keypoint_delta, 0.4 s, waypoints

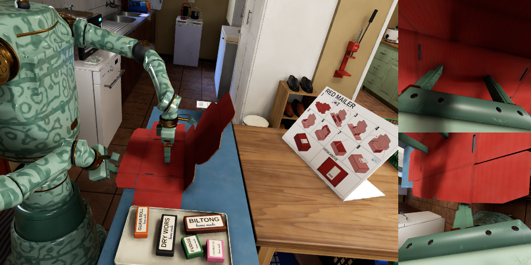R -227 635 774, 37 73 58, 29 50 -82, 0. L -49 613 894, 5 100 0, 1 0 -100, 99. Base. Camera 628, 6 50 87, 99 -12 0

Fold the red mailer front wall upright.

R517474502499501500499501500 L500508498499504502499498511 B500500500
